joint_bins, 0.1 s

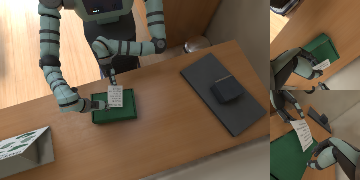R joints 63 28 -22 69 108 -108 -17, 585 -109 157, 3 -1 -100, 10 100 -1, 22, tips 13 22 105, 18 57 106, 3 57 106. L joints 66 15 -69 110 62 -137 -32, 473 -29 158, 99 12 -5, 4 11 99, 17, tips 12 -24 105, 18 -55 106, 3 -54 105. Torso joints 248. Base. Camera 825 32 983, -34 4 -94, 20 98 -3

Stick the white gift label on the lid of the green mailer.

132 124 127 120 127 129 124 70 128 128 128 128 128 128 128 128 128 133 120 122 111 116 138 128 57 128 128 128 128 128 128 128 128 128 128 128 128 128
